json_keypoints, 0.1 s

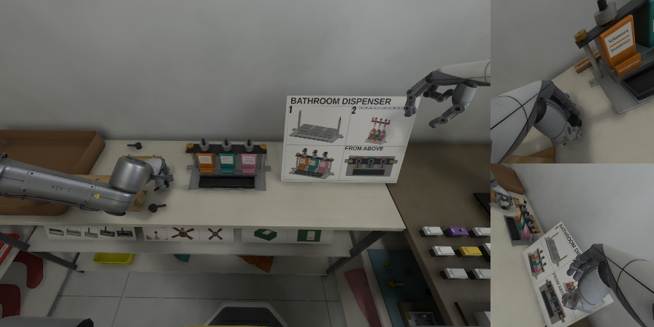R 549 -415 327, 0 0 -100, 82 57 0, 36, tips 14 24 134, 26 77 136, 7 77 135, -11 43 71. L 557 297 12, 0 0 -100, -99 -16 0, 20, tips 15 -31 134, 26 -66 136, 7 -67 136, -11 -43 71. Base. Head 1 51. Camera 131 1 652, 63 1 -78, 2 -100 0
{"right": {"points": [549.8, -415.1, 447.2, 526.1, -430.9, 327.2, 572.5, -398.8, 327.1], "thumb": [14.3, 24.2, 133.7], "index": [25.5, 77.0, 135.5], "middle": [6.6, 76.8, 135.1], "ring": [-10.8, 43.5, 71.0]}, "left": {"points": [557.1, 296.6, 132.5, 537.7, 293.7, 12.4, 577.0, 300.0, 12.5], "thumb": [15.3, -30.6, 134.4], "index": [25.8, -66.1, 136.1], "middle": [6.8, -67.0, 135.6], "ring": [-10.5, -43.5, 71.2]}, "base": [0.0, 0.0, 0.000], "head": [0.019, 0.885]}

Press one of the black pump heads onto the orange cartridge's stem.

{"right": {"points": [550.0, -415.2, 447.0, 526.2, -431.0, 327.1, 572.7, -398.8, 327.0], "thumb": [14.3, 24.9, 133.7], "index": [25.5, 76.8, 135.5], "middle": [7.2, 76.2, 134.8], "ring": [-10.8, 43.3, 71.2]}, "left": {"points": [557.0, 296.6, 131.9, 545.5, 295.0, 11.9, 568.7, 298.7, 11.9], "thumb": [15.3, -29.6, 134.4], "index": [25.8, -64.1, 135.1], "middle": [6.9, -61.0, 135.6], "ring": [-10.5, -43.7, 71.3]}}
